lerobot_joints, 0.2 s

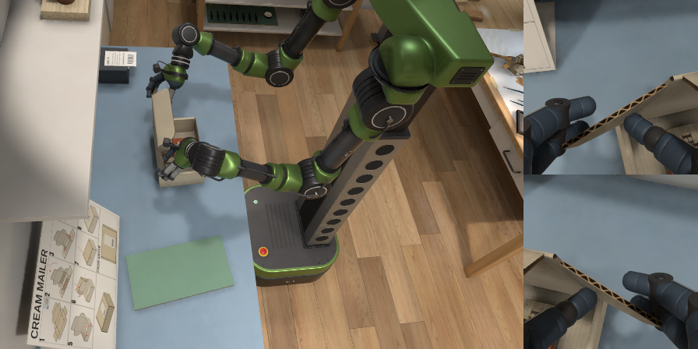R joints 5 10 105 52 -97 64, 617 -147 166, 59 21 -78, 36 -93 2, 23, tips 0 -20 143, 12 18 144, -12 22 145. L joints -1 5 111 46 -88 74, 597 119 165, 61 -13 -78, -22 -97 -2, 24, tips 0 19 143, 12 -20 145, -12 -24 146. Torso joints 713. Base. Camera 587 846 1313, -21 -50 -84, -98 14 17
{"right_j1.pos": 5.2, "right_j2.pos": 10.2, "right_j3.pos": 104.6, "right_j4.pos": 51.8, "right_j5.pos": -96.8, "right_j6.pos": 64.1, "right_grip.pos": 18, "right_thumb_x.pos": 0.0, "right_thumb_y.pos": -19.7, "right_thumb_z.pos": 142.6, "right_index_x.pos": 11.5, "right_index_y.pos": 18.0, "right_index_z.pos": 144.3, "right_middle_x.pos": -11.5, "right_middle_y.pos": 22.4, "right_middle_z.pos": 145.5, "left_j1.pos": -0.6, "left_j2.pos": 4.9, "left_j3.pos": 111.3, "left_j4.pos": 46.1, "left_j5.pos": -88.4, "left_j6.pos": 73.6, "left_grip.pos": 19, "left_thumb_x.pos": 0.0, "left_thumb_y.pos": 19.4, "left_thumb_z.pos": 142.8, "left_index_x.pos": 11.5, "left_index_y.pos": -20.3, "left_index_z.pos": 144.6, "left_middle_x.pos": -11.5, "left_middle_y.pos": -24.1, "left_middle_z.pos": 145.7, "t1.pos": 713.3, "forward.pos": 0.0, "left.pos": 0.0, "turn_left.pos": 0.0}

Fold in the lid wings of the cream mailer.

{"right_j1.pos": 4.8, "right_j2.pos": 8.3, "right_j3.pos": 107.0, "right_j4.pos": 50.3, "right_j5.pos": -94.2, "right_j6.pos": 66.9, "right_grip.pos": 7, "right_thumb_x.pos": 0.0, "right_thumb_y.pos": -11.6, "right_thumb_z.pos": 140.6, "right_index_x.pos": 11.5, "right_index_y.pos": 13.9, "right_index_z.pos": 143.2, "right_middle_x.pos": -11.5, "right_middle_y.pos": 14.7, "right_middle_z.pos": 143.5, "left_j1.pos": -1.3, "left_j2.pos": 3.0, "left_j3.pos": 113.5, "left_j4.pos": 44.3, "left_j5.pos": -85.3, "left_j6.pos": 76.4, "left_grip.pos": 9, "left_thumb_x.pos": 0.0, "left_thumb_y.pos": 12.3, "left_thumb_z.pos": 141.4, "left_index_x.pos": 11.5, "left_index_y.pos": -15.1, "left_index_z.pos": 143.7, "left_middle_x.pos": -11.5, "left_middle_y.pos": -15.3, "left_middle_z.pos": 143.8, "t1.pos": 713.3, "forward.pos": 0.0, "left.pos": 0.0, "turn_left.pos": 0.0}
